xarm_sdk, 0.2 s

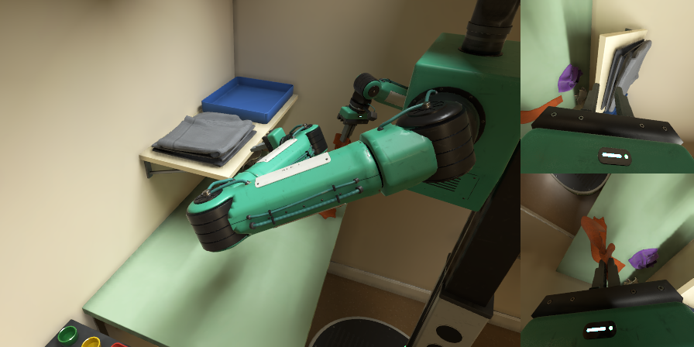R 375 -284 355, 19 9 -98, 53 83 18, 4. L 531 76 415, 85 -11 -52, 53 9 84, 30. Base. Camera 63 836 953, 43 -71 -56, -85 -53 2
right.set_servo_cartesian([375.4, -283.9, 354.7, 169.8, 6.4, 146.4])
right.set_gripper_position(32)
left.set_servo_cartesian([531.1, 75.7, 415.3, 121.6, 7.6, 87.2])
left.set_gripper_position(229)
base.move(0.0, 0.0, 0.0)

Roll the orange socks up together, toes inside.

right.set_servo_cartesian([370.1, -271.7, 353.9, 170.3, 5.9, 148.4])
right.set_gripper_position(27)
left.set_servo_cartesian([530.9, 75.8, 415.5, 121.6, 7.6, 87.2])
base.move(0.0, -0.1, 0.0)
